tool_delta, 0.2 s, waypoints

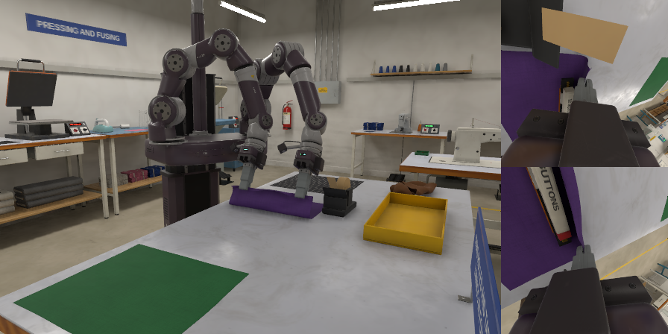R -18 268 1079, -23 89 -39, -46 -45 -77, 2. L 148 268 986, -23 90 -38, -45 -45 -77, 2. Base. Camera 1195, 0 19 98, 100 0 0

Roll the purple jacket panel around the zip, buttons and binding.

R500481495485500501501 L501482495484501500501 B500500500
